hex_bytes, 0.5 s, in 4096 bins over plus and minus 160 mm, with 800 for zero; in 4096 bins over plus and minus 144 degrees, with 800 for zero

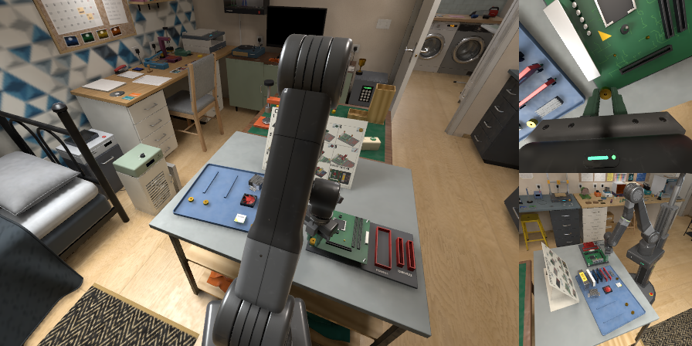R 184 693 456, 0 100 0, 71 0 -71, 21. Base. Camera 744, 0 65 76, 100 0 0

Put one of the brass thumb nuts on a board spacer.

7F68017F6800800B81FFF800800800
